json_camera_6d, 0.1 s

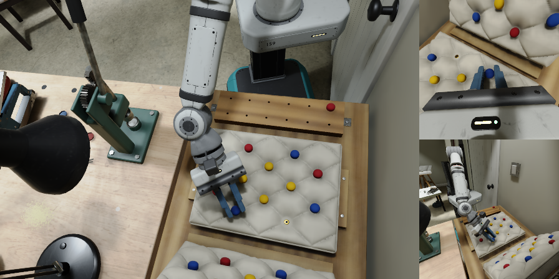R 57 157 695, 41 88 24, -90 43 -3, 20. Camera 738, -16 -43 -89
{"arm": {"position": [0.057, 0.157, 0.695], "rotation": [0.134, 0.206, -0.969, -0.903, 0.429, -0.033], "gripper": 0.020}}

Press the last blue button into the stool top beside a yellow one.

{"arm": {"position": [0.059, 0.162, 0.706], "rotation": [0.134, 0.206, -0.969, -0.903, 0.429, -0.034], "gripper": 0.000}}
